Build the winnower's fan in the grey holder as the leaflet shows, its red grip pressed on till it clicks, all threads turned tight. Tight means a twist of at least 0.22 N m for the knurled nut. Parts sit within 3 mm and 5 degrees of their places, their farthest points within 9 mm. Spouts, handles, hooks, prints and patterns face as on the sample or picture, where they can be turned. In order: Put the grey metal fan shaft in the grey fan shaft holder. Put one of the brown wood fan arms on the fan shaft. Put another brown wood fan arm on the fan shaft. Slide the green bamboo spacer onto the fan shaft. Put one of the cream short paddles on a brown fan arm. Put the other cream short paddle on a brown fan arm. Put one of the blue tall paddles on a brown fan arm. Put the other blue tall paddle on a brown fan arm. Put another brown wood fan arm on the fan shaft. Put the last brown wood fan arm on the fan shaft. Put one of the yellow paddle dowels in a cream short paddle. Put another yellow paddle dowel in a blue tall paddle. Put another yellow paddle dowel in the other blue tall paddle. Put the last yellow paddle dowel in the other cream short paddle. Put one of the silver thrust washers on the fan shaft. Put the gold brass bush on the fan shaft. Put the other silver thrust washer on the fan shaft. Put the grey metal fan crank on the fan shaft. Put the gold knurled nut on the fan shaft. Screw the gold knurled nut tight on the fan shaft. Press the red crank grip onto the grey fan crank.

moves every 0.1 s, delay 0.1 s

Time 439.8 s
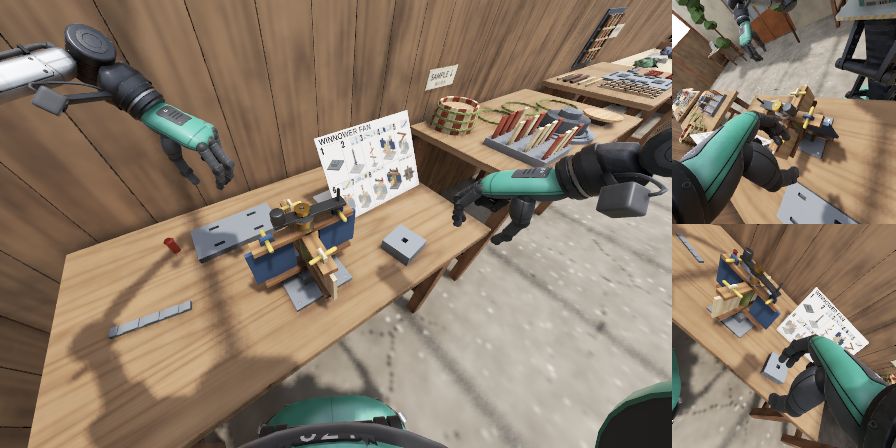C547 R567573319500600500431500573050t515514624i524579625m506579625r490540566l478539559e622564239 L435568343501600500400501508043t515482624i524425625m506425625r490460566l479461559e390523271 E497541

L467529509500480500500
L468530509500480500500e490506486
L469531509501480500500
L470531509501480500500
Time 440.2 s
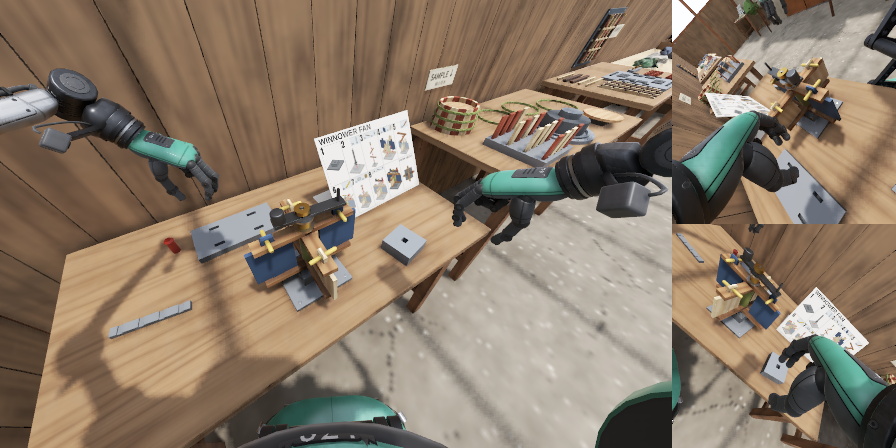C547 R567573319500600500431500573050t515514624i524579625m506579625r490540566l479539559e622564239 L421580346501600499402500480043t515482624i524425625m506425625r490460566l479461559e385527265 E497541

L470533508500480500500
L470533508500480501500
L470534508500480501500
L468534509501480500500
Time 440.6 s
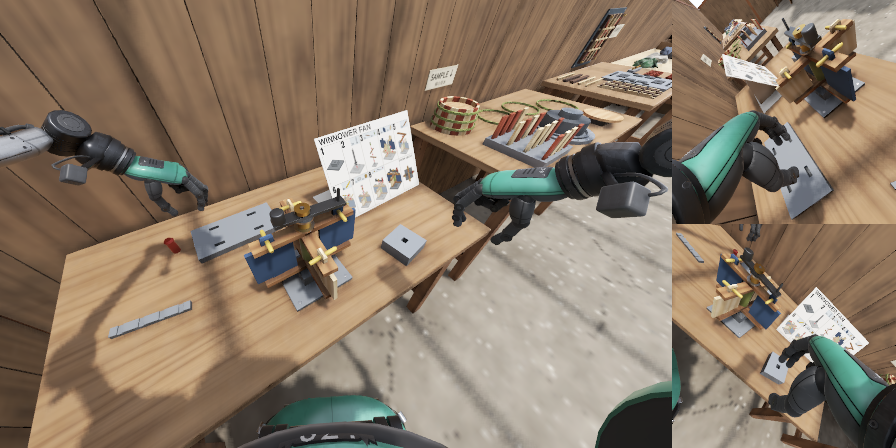C547 R567573319500600500431500573050t515514624i524579625m506579625r490540566l478539559e622564239 L409593350500600499412500453043t515482624i524425625m506425625r490460566l479461559e383531261 E497541

L467535509501480500500
L465535509500480500500
L463535508500480501500e502509502
L460534508501480501500e503509504
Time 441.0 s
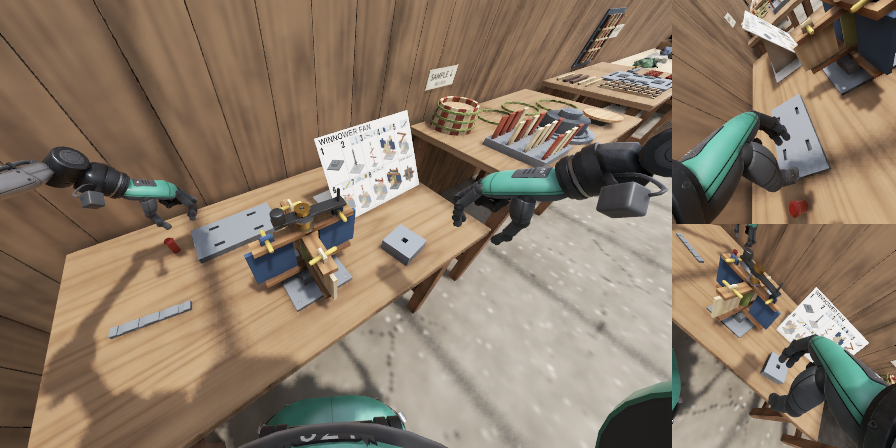C547 R567573319500600500431500573050t515514624i524579625m506579625r490540566l478539559e622564239 L395608353501600499429500430043t515482624i524425625m506425625r490460566l479461559e382536260 E497541

L457531508501481501500
L459526506500483500500
L465519505500487500500
L475512503501491501500
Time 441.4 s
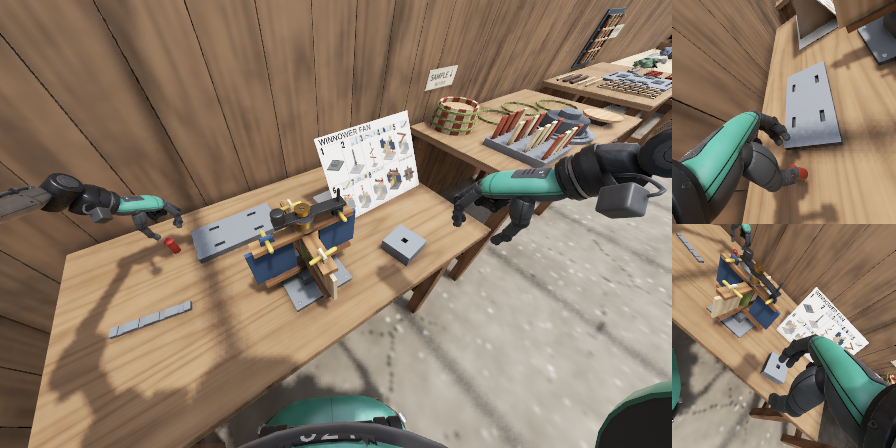C547 R567573319500600500431500573050t515514624i524579625m506579625r490540566l478539559e622564239 L377620355500600499449499414043t515482624i524425625m506425625r490460566l479461559e385541263 E497541

L485506503501495501500
L492503501
L497501501
L499500500500500500500
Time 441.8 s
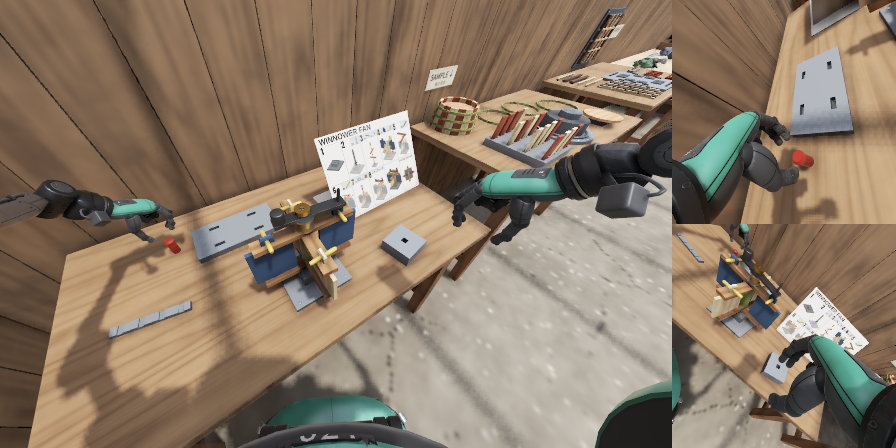C547 R567573319500600500431500573050t515514624i524579625m506579625r490540566l478539559e622564239 L371623356500600500454500411043t515482624i524425625m506425625r490460566l479461559e386544265 E497541

hold
hold
L500503500
L500507500500499500500
L500514501
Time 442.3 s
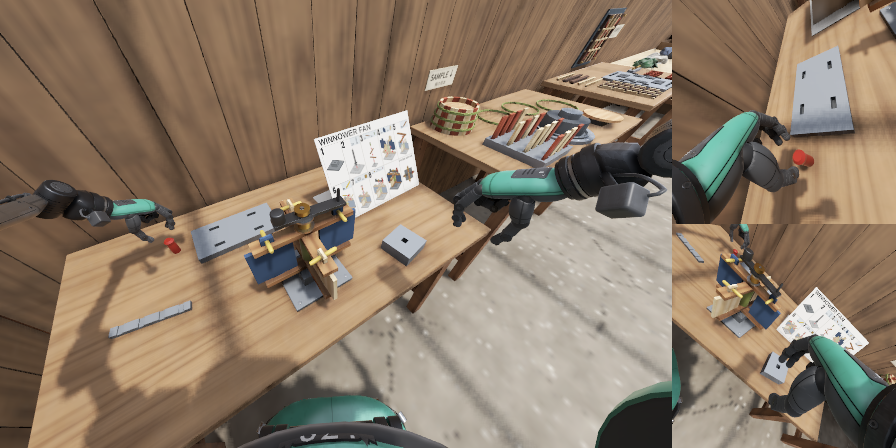C547 R567573319500600500431500573050t515514624i524579625m506579625r490540566l478539559e622564239 L371623357500600500454500411043t515482624i524425625m506425625r490460566l479461559e387545265 E497541

L501519501500499500500
L501523501500499501500
L500521501
L500516500
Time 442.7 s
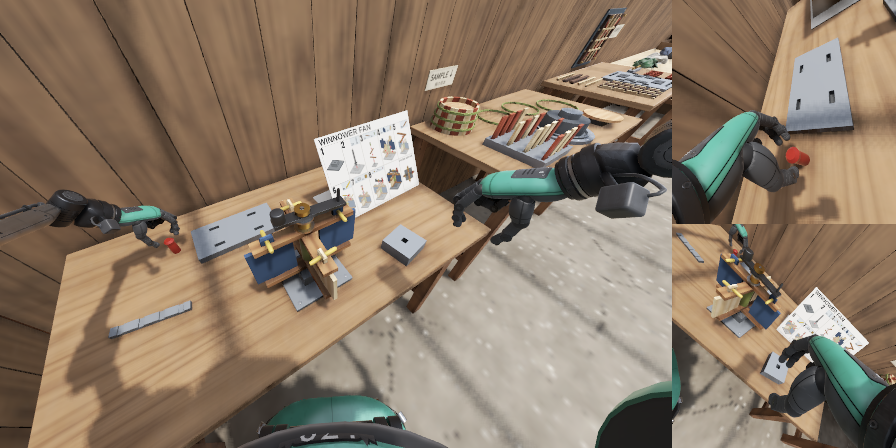C547 R567573319500600500431500573050t515514624i524579625m506579625r490540566l478539559e622564239 L371630357499600500456499410043t515482624i524425625m506425625r490460566l479461559e390549267 E497541

L500510500
L500505499
hold
L500500500
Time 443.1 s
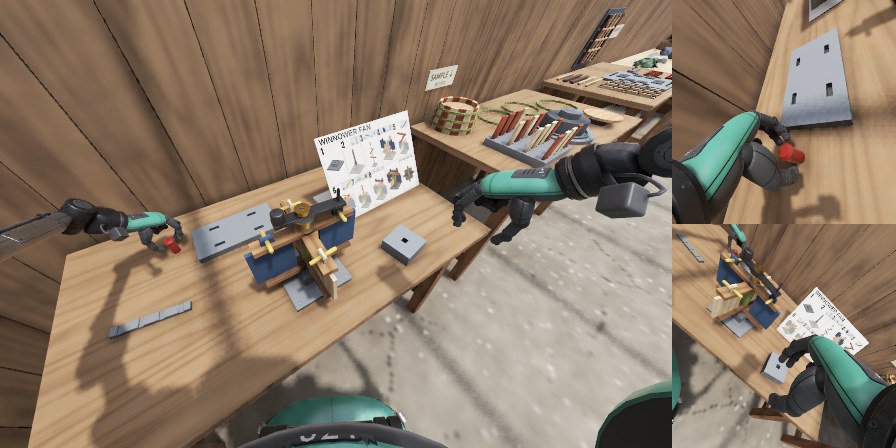C547 R567573319500600500431500573050t515514624i524579625m506579625r490540566l478539559e622564239 L371635357499600500456499410043t515482624i524425625m506425625r490460566l479461559e392552269 E497541

hold
hold
Lt500498500i500502500m500502500
Lt500492500i500508500m500507500
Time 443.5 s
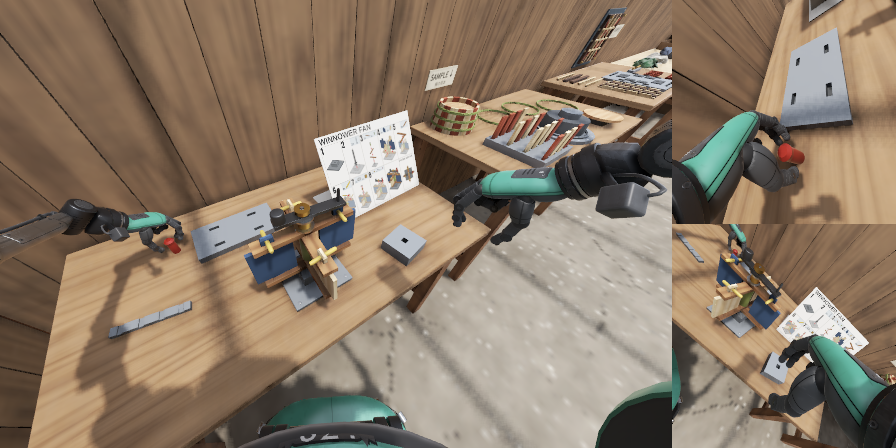C547 R567573319500600500431500573050t515514624i524579625m506579625r490540566l478539559e622564239 L371635357499600500456499410043t515482624i524425625m506425625r490460566l479461559e392552269 E497541

Lt500489500i500511500m500511500
Lt500490500i500512500m500511500
Lt500492500i499505500m500504500
Lt500498500i499504500m500504500
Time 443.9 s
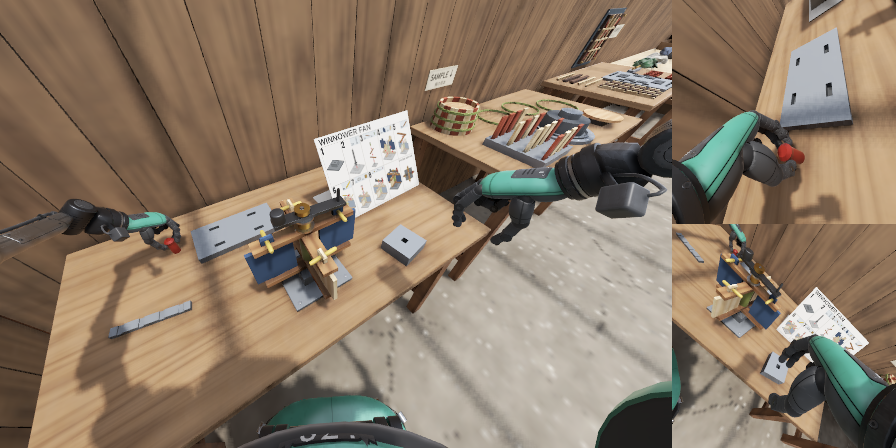C547 R567573319500600500431500573050t515514624i524579625m506579625r490540566l478539559e622564239 L371635357499600500456499410020t515472624i524437625m506436625r490460566l479461559e392552269 E497541

Lt500494498i499504499m500503499
Lt502477491i498513495m499512495r500500497l500500498
Lt505462481i497520491m499518491
Lt505463482r500500497l501500497
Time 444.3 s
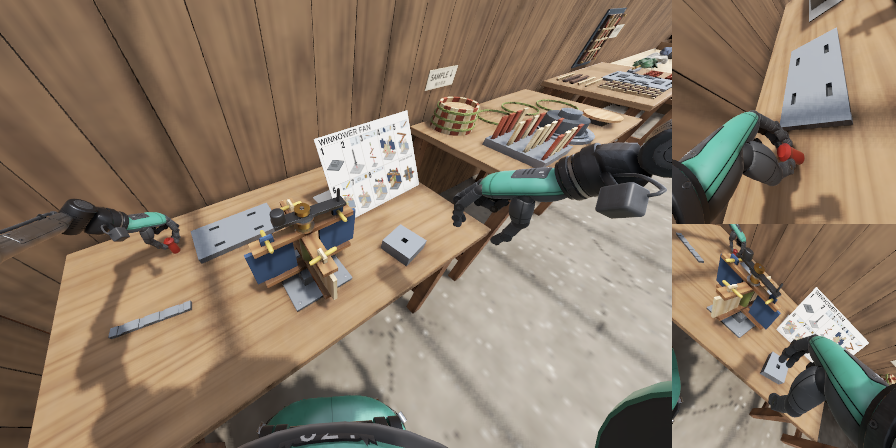C547 R567573319500600500431500573050t515514624i524579625m506579625r490540566l478539559e622564239 L371635357499600500456499410016t515469623i524439625m506438624r490460564l479460558e392552269 E497541

Lt504467484r500500497
Lt503475490i497516495m500513494r500500497l501499498
Lt502479492i497513495m500511495r500500497l500500498
L500499500t502482494i498512496m500510496r500500497l500500498
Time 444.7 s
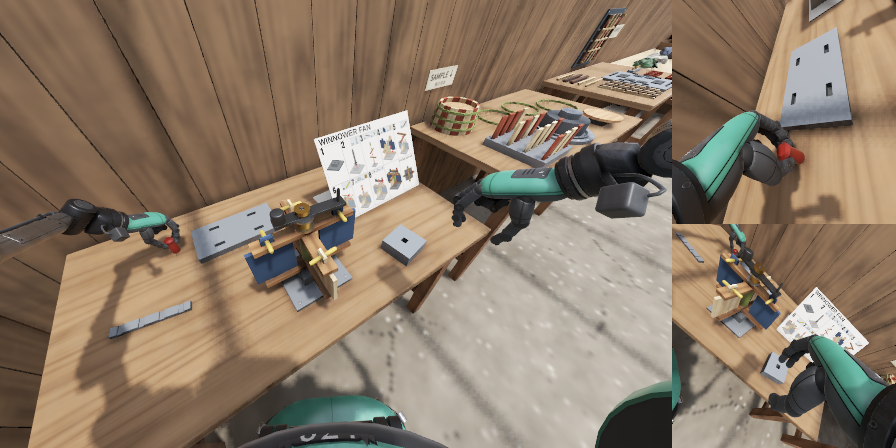C547 R567573319500600500431500573050t515514624i524579625m506579625r490540566l478539559e622564239 L371635357499600500456499410015t515468623i524439625m506438624r490460561l479460555e392552269 E497541

L500495500t502484495i498511497m499509497l500500498
L500488500t502485495i498509497m500507497r500499497l500499498
L501477499t502486496l500499498
L504467497i498508497m500506497
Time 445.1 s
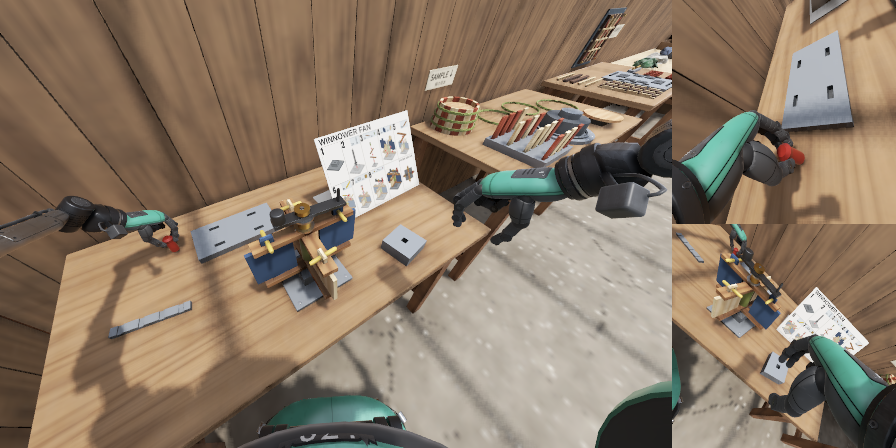C547 R567573319500600500431500573050t515514624i524579625m506579625r490540566l479539559e622564239 L371632357499600500456499410016t515469623i524439625m506438624r490460558l479459552e391551268 E497541

L512458493t502484495m500507497r500499499l500499499
L520454489t502483494i498509497
L527454486t503479493i498511497m499509497r499498499
L533456486t503476491i498513496m499511496
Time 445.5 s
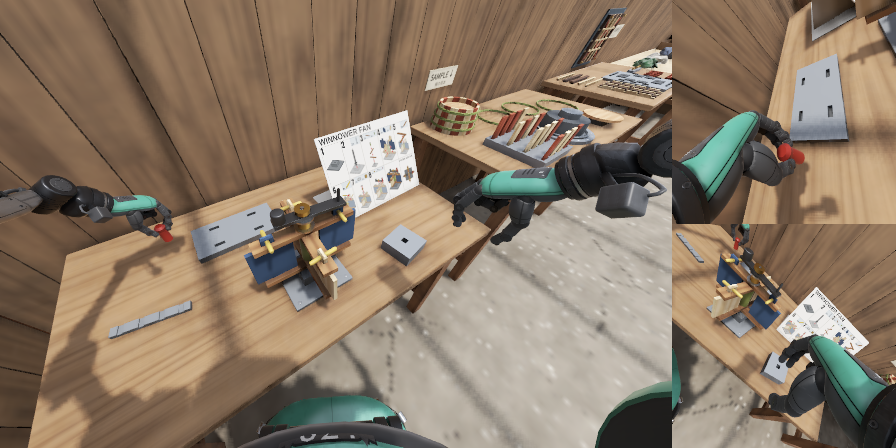C547 R567573319500600500431500573050t515514624i524579625m506579625r490540566l479539559e622564239 L377616354499600500456500410016t515469623i524439625m506439624r490459556l478458551e382541259 E497541

L539460490t503473490i497515495m499512495
L543464494t503475490i497514494e494485486
L547469499t503476491i497513495m500510495e498487495
L549474503499500499500t503479492i498512495e502488505
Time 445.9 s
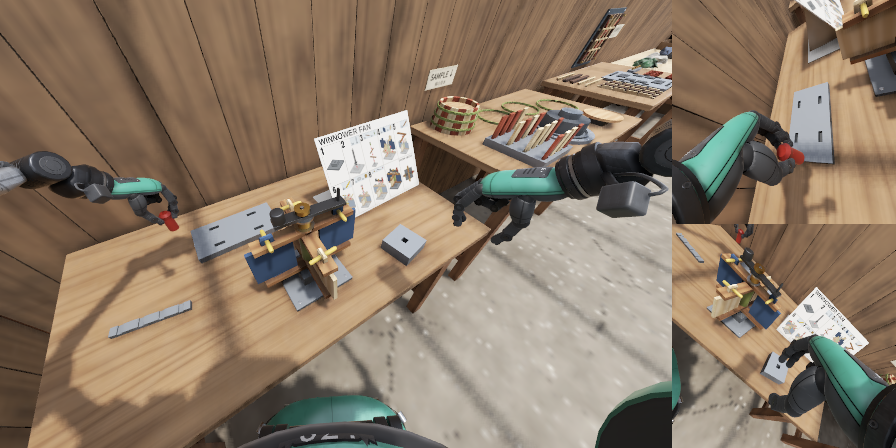C547 R567573319500600500431500573050t515514624i524579625m506579625r490540566l478539559e622564239 L394599350499600501456500410015t515469623i524439625m505439625r490457556l478458551e378532249 E497541

L552477506t503480493i498512496m501509496
L553480507t502483495i498510497m500507497
L553482506t501488496i498508497m500505498
L553481506i498508497
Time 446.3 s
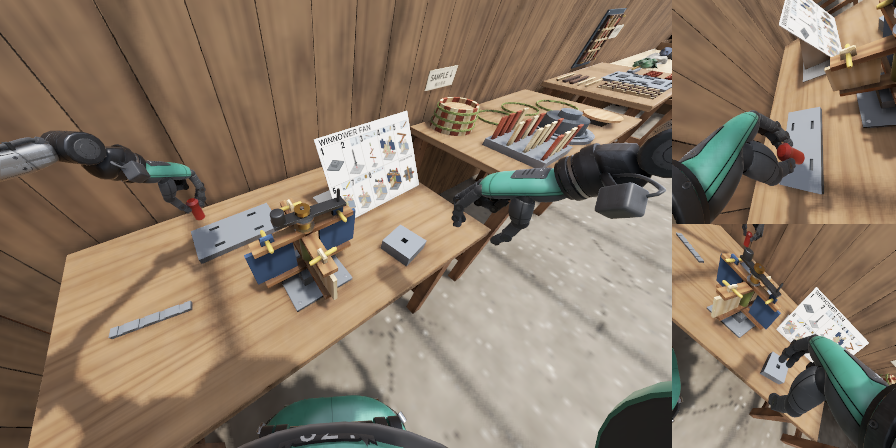C546 R567573319500600500431500573050t515514624i524579625m506579625r490540566l478539559e622564239 L415591353500600500456500410016t515469624i524439625m506439625r490457556l478458551e379529253 E497541

L553481505
L553480504t502485495i498509497m500506497e512486520
L552480501t502483495i498510497m500507497
L552480500t502482495m500508497
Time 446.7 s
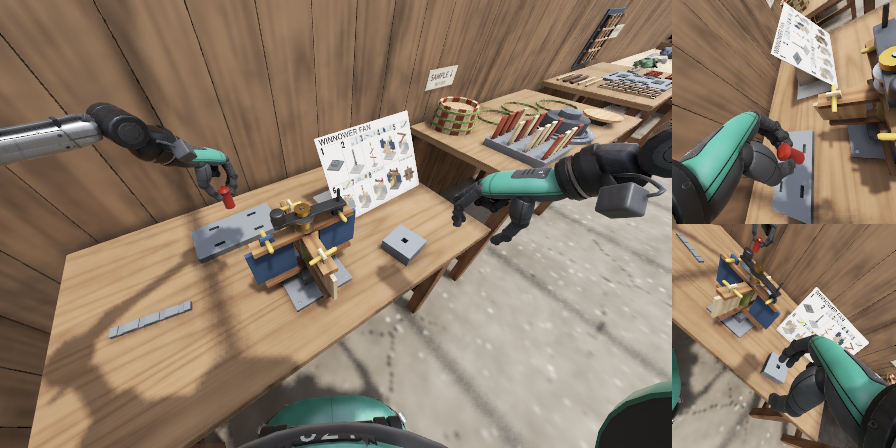C547 R567573319500600500431500573050t515514624i524579625m506579625r490540566l479539559e622564239 L437583355500600500456500410016t515469623i524439625m506439624r490457556l478458551e383525261 E497541

L553480499t502481494i498511496
L553480498e518487522
L553479497t502482494e522484522
L552479496t502483495i498510497e523484521
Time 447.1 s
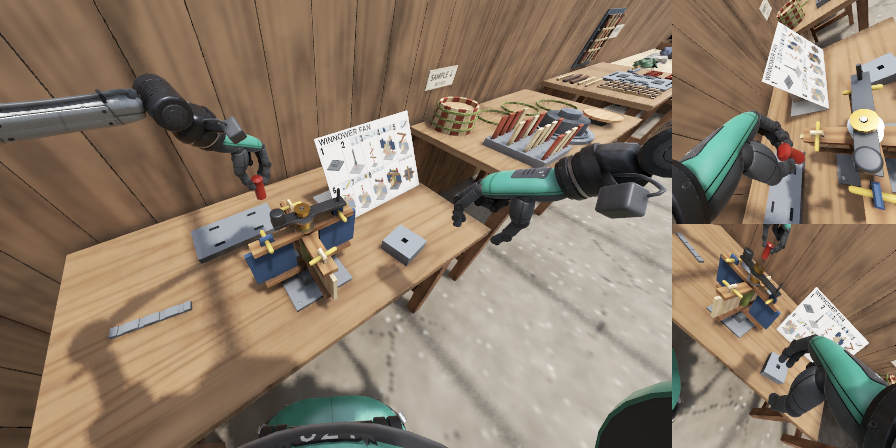C547 R567573319500600500431500573050t515514624i524579625m506579625r490540566l478539559e622564239 L458575355500600499456500410015t515469624i524439625m506439625r490457556l478458551e390520270 E497541

L552479495e527484522
L552479495e528486521
L552480494t502484495m500507497e530484519
L551481493t502485495i498509497
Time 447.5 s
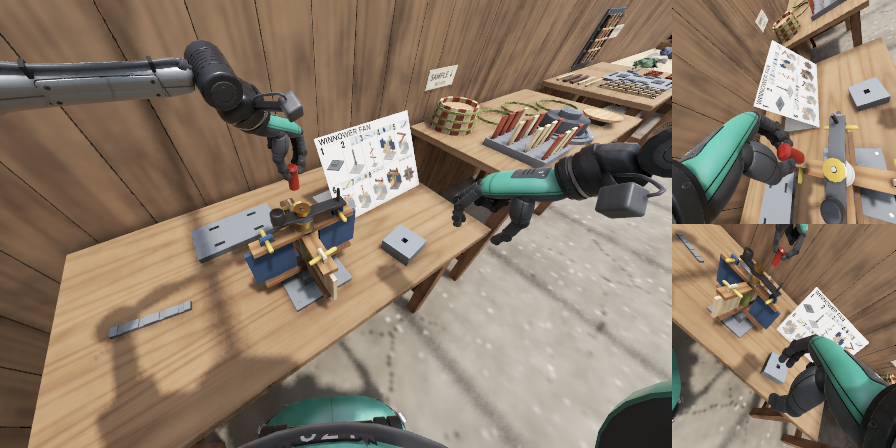C547 R567573319500600500431500573050t515514624i524579625m506579625r490540566l478539559e622564239 L480567353500600499456499410016t515469624i524439625m506439625r490457556l478458551e400513278 E497541

L548483492t502486496m500506498
L543486493
L533492494t501486496
L522497496
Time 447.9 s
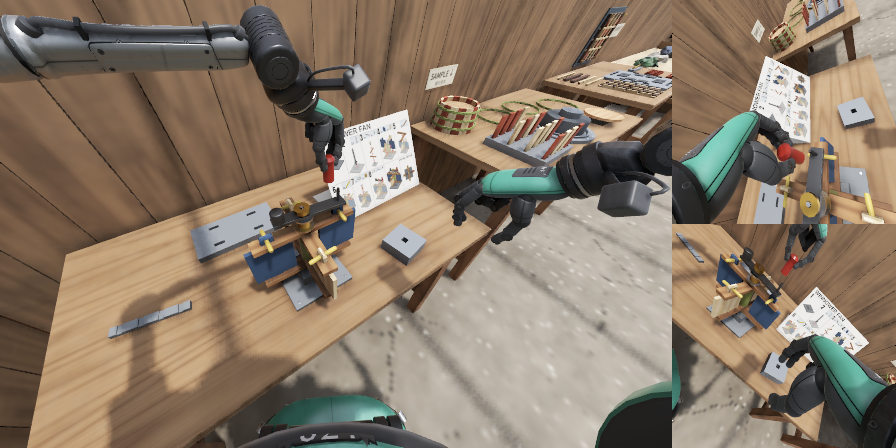C547 R567573319500600500431500573050t515514624i524579625m506579625r490540566l479539559e622564239 L498560350500600499456499410016t515469624i524439625m506439625r490457556l478458551e413508285 E497541

L511503498
L503506499
L499506500
L499503500
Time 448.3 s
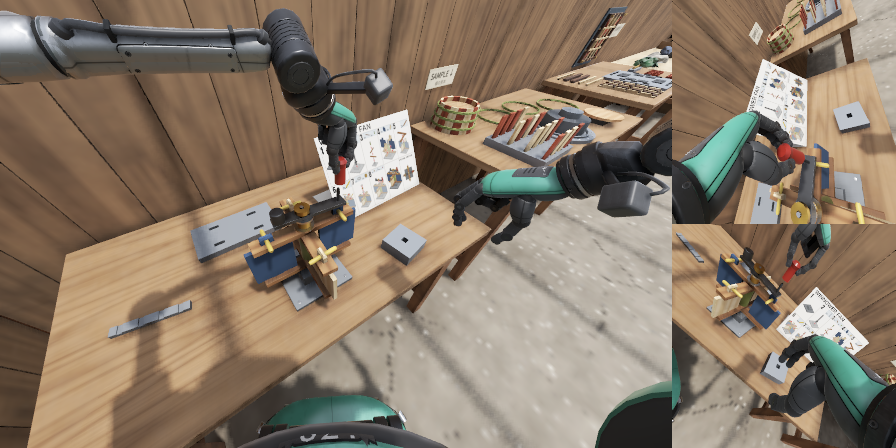C547 R567573319500600500431500573050t515514624i524579625m506579625r490540566l478539559e622564239 L503561349500600499456499410016t515469624i524439625m506439625r490457556l478458551e417507287 E497541

hold
hold
Lt502487496i499508497
hold
hold
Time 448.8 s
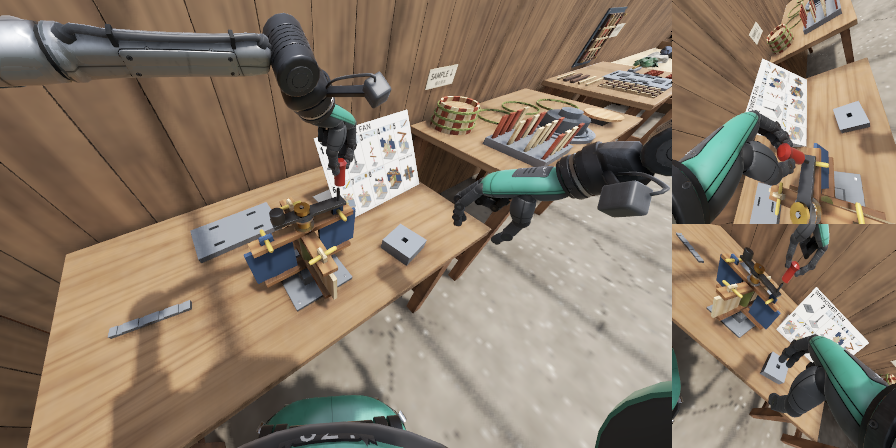C547 R567573319500600500431500573050t515514624i524579625m506579625r490540566l478539559e622564239 L503562350500600499456500410016t515469624i524439625m506439625r490457556l478458551e417508287 E497541

L500502499502500500500
L499506499504500501500t501485495i498509497m500506497e498497498
L499509499504500501500e500497499
L499510499504500501500
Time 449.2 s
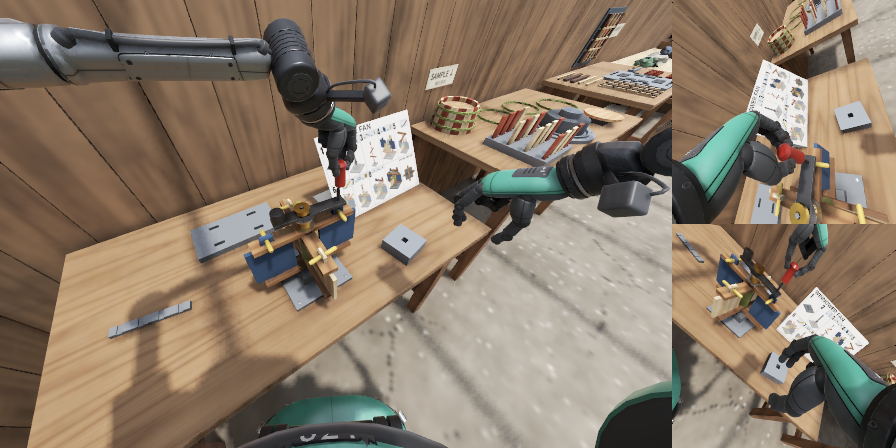C547 R567573319500600500431500573050t515514624i524579625m506579625r490540566l478539559e622564239 L503563349500600502455502410016t515469624i524439625m506439625r490457556l478458551e417508287 E497541

L500510499
L499510500t502483495i498510497m500508497
L499511501
L499514501
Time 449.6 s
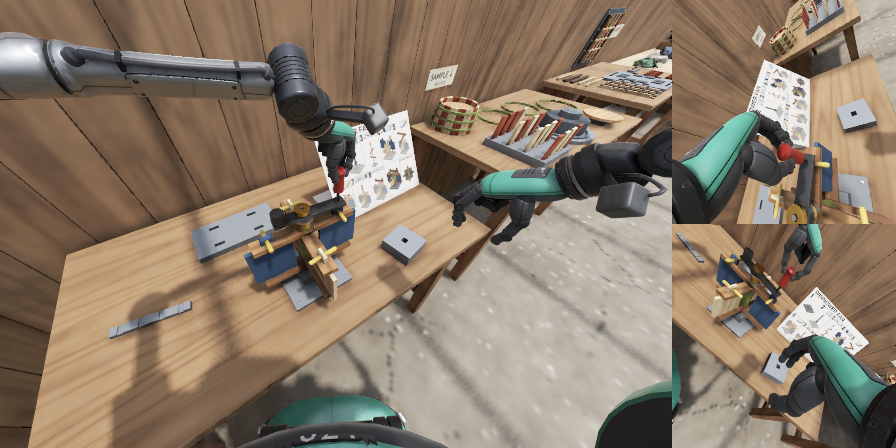C547 R567573319500600500431500573050t515514624i524579625m506579625r490540566l478539559e622564239 L502567349499600505455504411016t515469624i524439625m506439624r490457556l478458551e416508287 E497541

L499514502
L499514502
L499511501t502485495m500507497
L499509501
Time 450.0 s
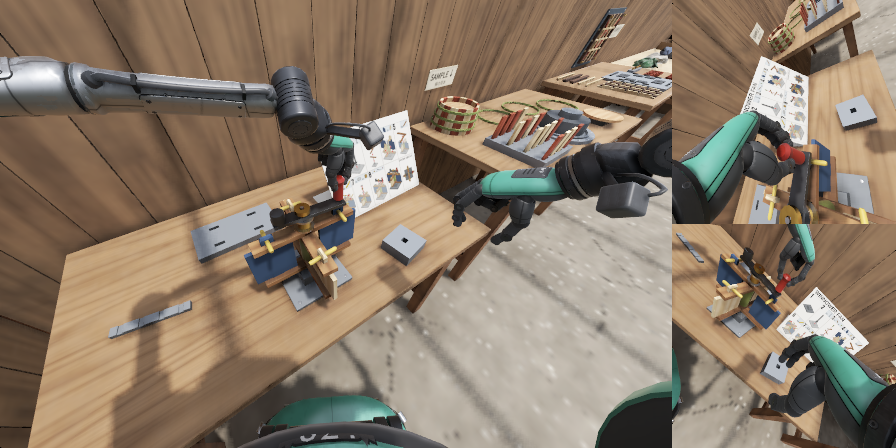C547 R567573319500600500431500573050t515514624i524579625m506579625r490540566l479539559e622564239 L502573350499600505455504411015t515469624i524439625m506439625r490457556l478458551e416511288 E497541

L500508501t502486496i498509497
L500509500t502485495
L499511500t502482494i497511496m500508497
L499513500t502479492i497512495m500509496
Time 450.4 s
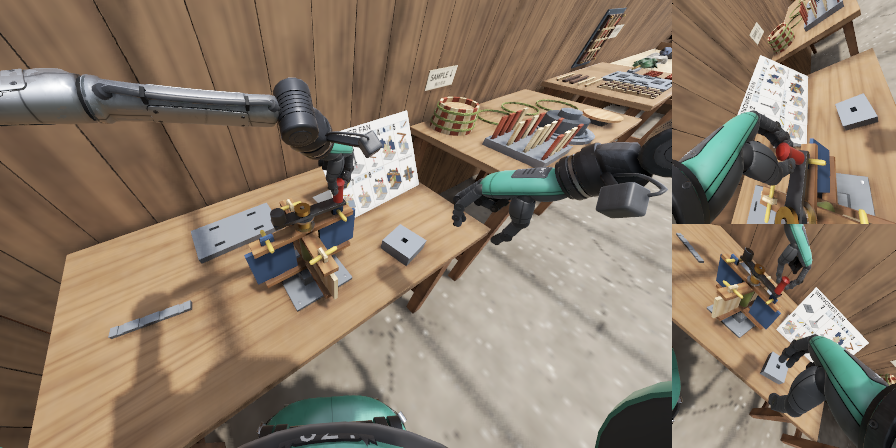C546 R567573319500600500431500573050t515514624i524579625m506579625r490540566l478539559e622564239 L502575351499600506455505411014t515469624i524440625m505439624r490457556l478458551e416512289 E497541

L499514500499500501500t503477492i497513495m500510496
L499513500t503477491i498514495
Lt503474489m500512495
hold
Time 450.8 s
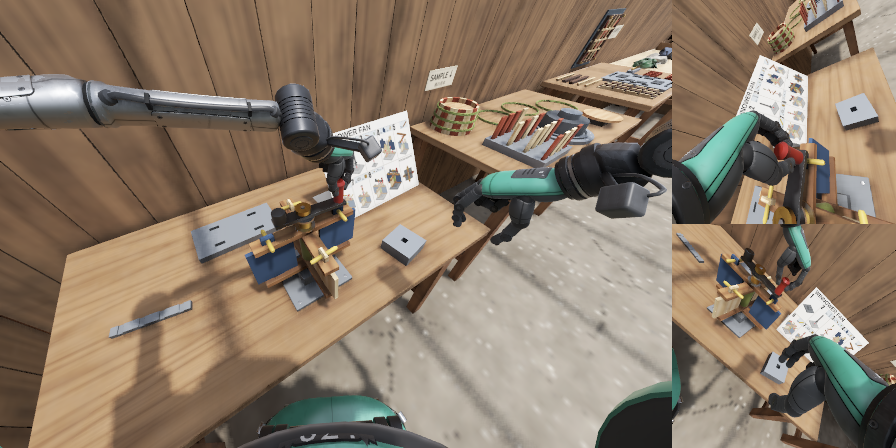C546 R567573319500600500431500573050t515514624i524579625m506579625r490540566l478539559e622564239 L502577351499600506455505411014t516468623i524439625m505440624r490457556l478458551e417513289 E497541

Lt502475490
Lt502476491
Lt502478491m501511495
L498506499t502479492i496513495m501510496
L498502499t501480493e500497499
L499499499t501481493m500510496e501495499
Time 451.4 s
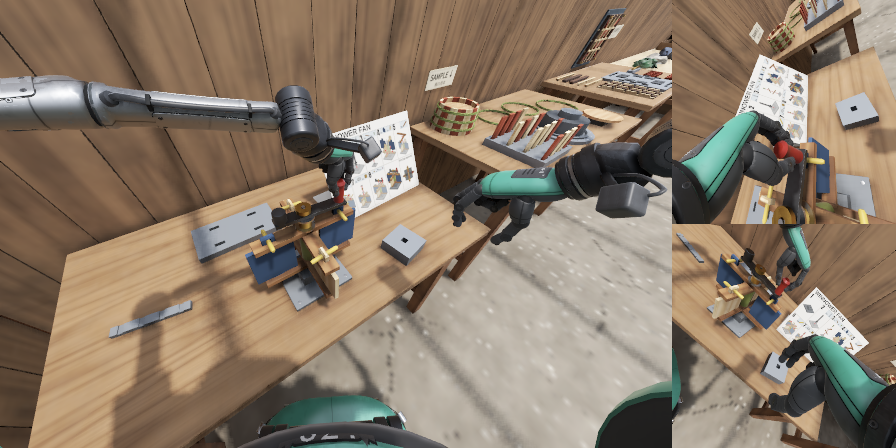C546 R567573319500600500431500573050t515514624i524579625m506579625r490540566l479539559e622564239 L502577351499600506455505411013t516467623i525439625m506439624r490457556l478458551e417513289 E497541

L499496499
Lt501481493i498513496
L500497500t501483494i498511496m500508496
Lt501481494i498512496m500509496
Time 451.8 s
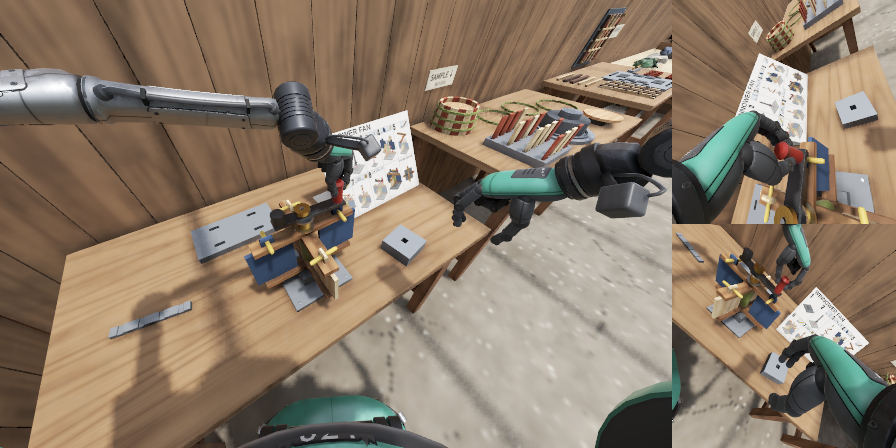C547 R567573319500600500431500573050t515514624i524579625m506579625r490540566l479539559e622564239 L501576350499600505455504411014t516468623i524439625m506439624r490457556l478458551e417512288 E497541

Lt501482494
Lt500484495i498510497m500507497
Lt500488497i498508498m500505498
Lt500491497i498506498m500504498
Lt500493498m501503499
L500497500t499494498i498505498m501502499
L500496500t499495499i499504499
L500495500t499495499m500501499
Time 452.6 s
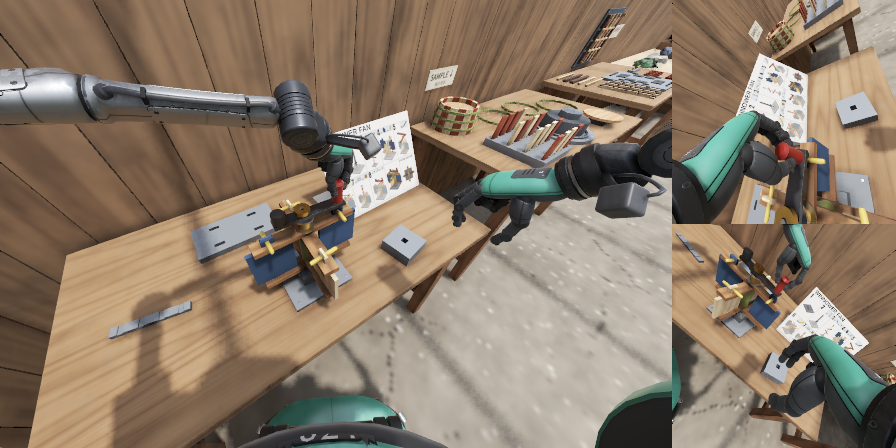C547 R567573319500600500431500573050t515514624i524579625m506579625r490540566l478539559e622564239 L502576350499600505455504411016t516470624i524439625m506439625r490457556l478458551e417512288 E497541

L500495499t499495499i499503499
L500495499r500500501
L500496499t500495498l501500501
L500496500r500500501l501501501
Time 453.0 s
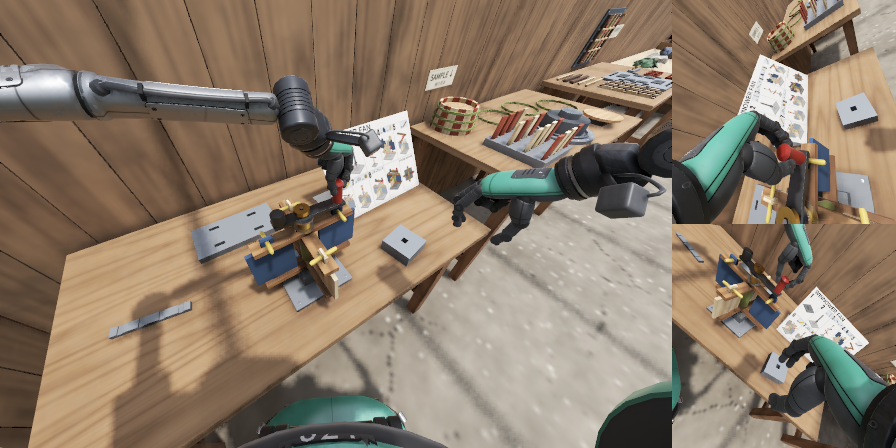C547 R567573319500600500431500573050t515514624i524579625m506579625r490540566l478539559e622564239 L502575350499600505455504411017t515470624i524438625m506438625r490458556l478458551e417511288 E497541

L500496499r500500501
Lt501495499i500502499
Lr500500501l500500501
hold
hold
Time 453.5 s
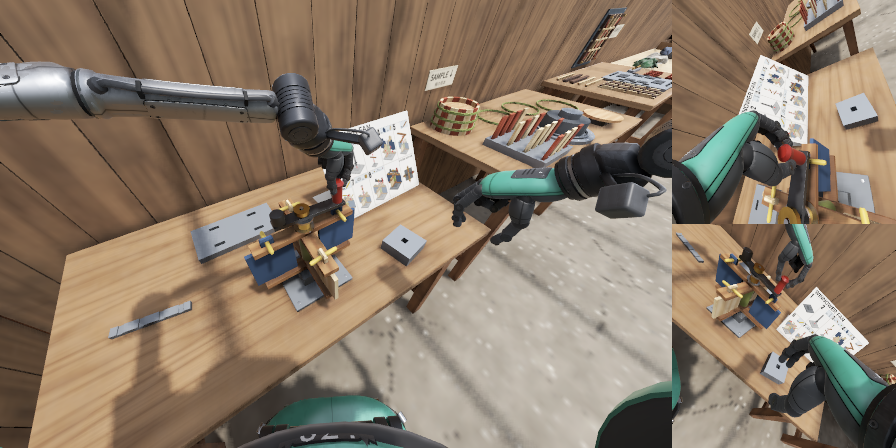C547 R567573319500600500431500573050t515514624i524579625m506579625r490540566l478539559e622564239 L502574350499600505455504411019t515471624i524438625m506438625r490458558l478459553e417511288 E497541

Lt502487496i499507498m500506497r500501501
L500499500t503475491i498512496m500511495
Lt504467486i497517494m499516493r500500499
Lr500499498l500500499
Ll500499498
Lt504470488i497515495m500514494r500499498
Lt503473490i497514495m500512494
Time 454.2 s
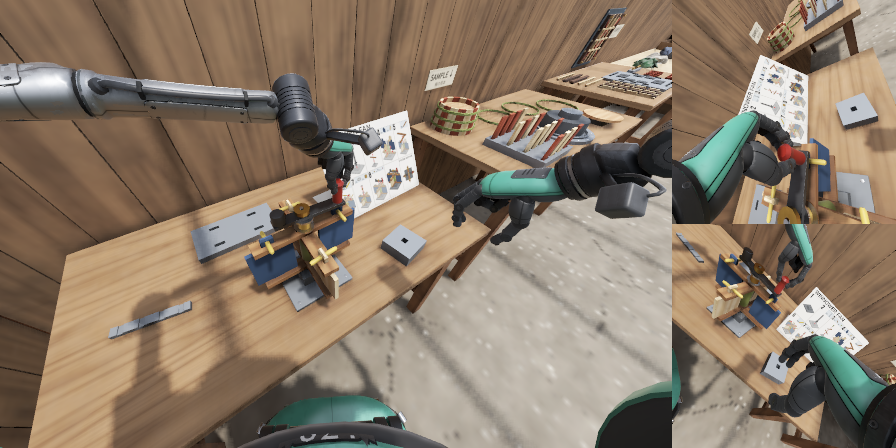C547 R567573319500600500431500573050t515514624i524579625m506579625r490540566l479539559e622564239 L502574350499600505455504411015t516469624i525439625m505439624r490458557l478458552e417511288 E497541

Lt503477492i497512496m501510495
Lt502481494i497510497m501508496
Lt502484495i498508497m500507497
Lt502486496i498508497m500506497
L500499499500499500500t502488497i499507498
L500499499500498500500t502485496
L500499500500495500500t502481494i498509497m500508496
L500499500500491500500
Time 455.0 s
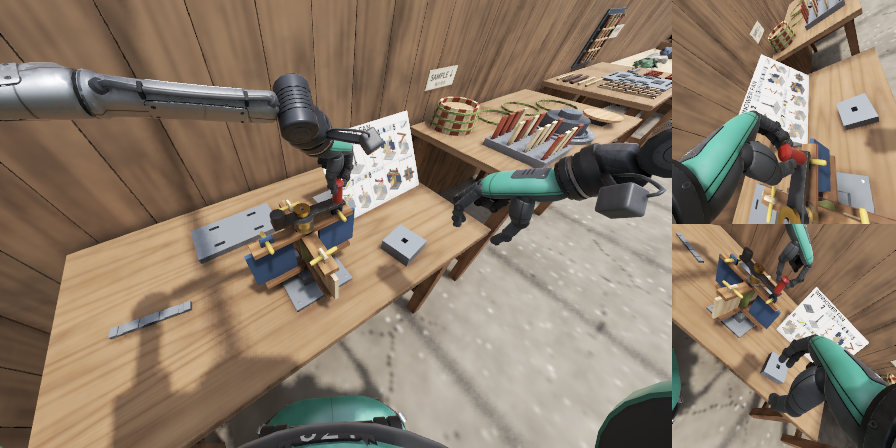C547 R567573319500600500431500573050t515514624i524579625m506579625r490540566l479539559e622564239 L502574350499600505456504410017t516470624i525439626m506439625r490457556l478458551e417511288 E497541

L500499500500487500500t502482494
L499499500500484500500
L499499501500484500500
L499499501500486501500t506482494i498509497m499510496
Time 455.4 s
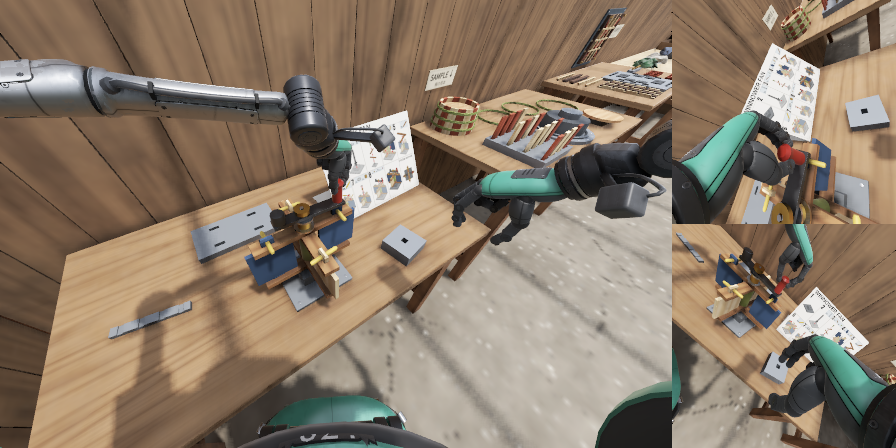C547 R567573319500600500431500573050t515514624i524579625m506579625r490540566l478539559e622564239 L501574351498600504472504404016t514470624i524439625m507438625r490457556l478458551e420510289 E497541

L499499501500489501500e511494502
L499499501500492500500t508481494
hold
L500498499500498500500
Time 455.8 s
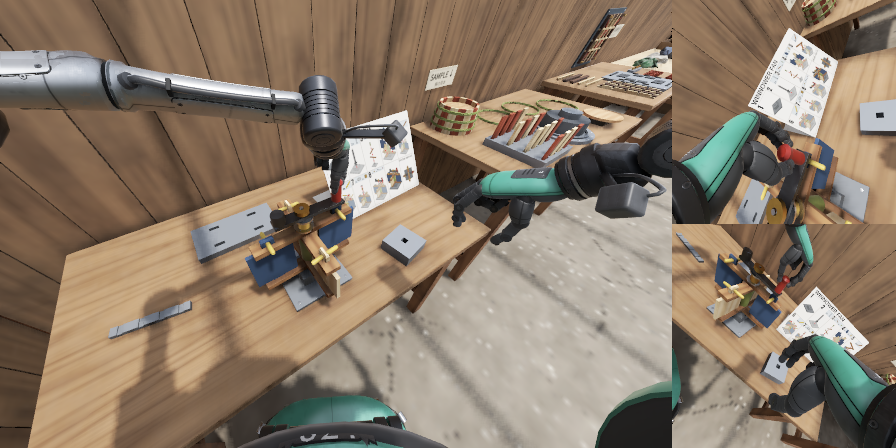C547 R567573319500600500431500573050t515514624i524579625m506579625r490540566l478539559e622564239 L501574351497600504487503401016t513470624i524439625m506438625r490457556l478458551e423509290 E497541

hold
hold
hold
hold
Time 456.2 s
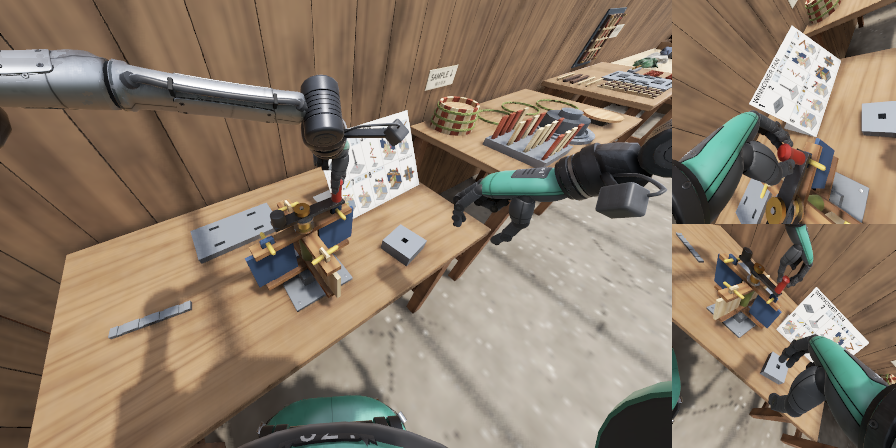C547 R567573319500600500431500573050t515514624i524579625m506579625r490540566l478539559e622564239 L501574351497600504489503401016t514470624i524439625m506438625r490457556l478458551e424509290 E497541

L500499500t504490497i499505498m500505498
L500500500t499500500i500501500m500500501
L500499499t500501500i500499500m500499500
L500498499t500501500i500499500m500498500
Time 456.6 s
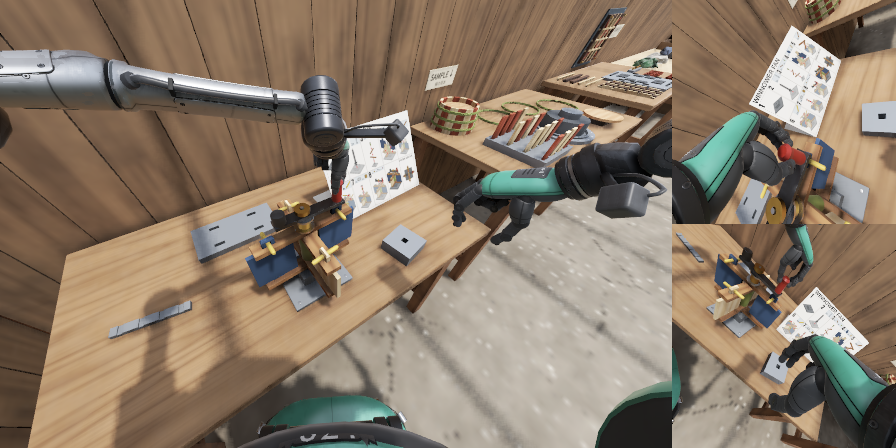C547 R567573319500600500431500573050t515514624i524579625m506579625r490540566l478539559e622564239 L501574351497600504489503401018t514471624i525438625m506438625r490457556l478458551e424509290 E497541

L500494499t500502500i500498500m500498499
L500488500t500503500i500498500m500498500
L500479500t501509500i500490500m500491500r500501502l501502502
L499472499t501512500i500486499m500488500r500502506l500501503
